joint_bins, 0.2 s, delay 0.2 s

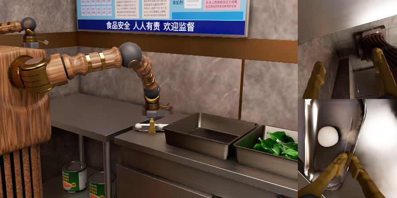R joints 107 34 34 76 -55 -39 76, 577 -304 15, 17 12 -98, -80 -56 -21, 3. L joints 131 66 71 115 112 99 -132, 380 323 286, 0 0 -100, 0 -100 0, 100. Torso joints 335. Camera -622 -1225 536, 76 60 -24, 62 -79 0

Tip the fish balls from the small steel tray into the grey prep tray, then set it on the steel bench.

131 133 128 134 126 136 129 0 128 128 128 128 128 128 128 255 128
